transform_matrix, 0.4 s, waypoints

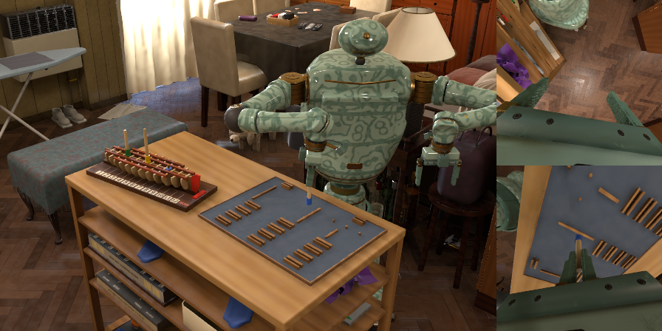R 456 -205 145, -1 -9 -100, 99 -10 0, 10. L 372 234 95, 0 0 -100, 0 100 0, 110. Base. Camera 1999 -391 1016, -88 -1 -47, 0 100 -1
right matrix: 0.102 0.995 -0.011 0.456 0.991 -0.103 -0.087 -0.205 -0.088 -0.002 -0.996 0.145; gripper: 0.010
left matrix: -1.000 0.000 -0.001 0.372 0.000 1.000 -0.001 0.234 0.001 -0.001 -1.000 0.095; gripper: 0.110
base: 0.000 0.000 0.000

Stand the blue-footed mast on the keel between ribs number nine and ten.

right matrix: 0.234 0.972 -0.024 0.403 0.968 -0.235 -0.092 -0.337 -0.095 -0.002 -0.995 0.165; gripper: 0.000
left matrix: -1.000 0.000 -0.001 0.371 0.000 1.000 0.000 0.234 0.001 0.000 -1.000 0.095
